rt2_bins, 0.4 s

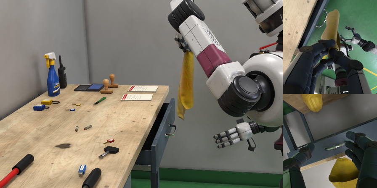R 527 -94 755, 59 72 -38, -66 69 29, 68, tips 0 -44 145, 23 42 147, 0 42 147, -23 42 147. L 620 19 1178, 0 0 -100, -29 -96 0, 0, tips 0 7 145, 23 2 144, 0 -8 150, -23 6 144. Camera -675 1112 1451, 80 -53 -27, -56 -83 -4

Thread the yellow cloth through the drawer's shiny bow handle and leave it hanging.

0 128 128 128 128 128 128 116 128 128 128 128 128 128 128 128 128 128 128 128 128 128 128 128 128 128 254 128 128 128 128 128 128 128 128 128 128 128 128
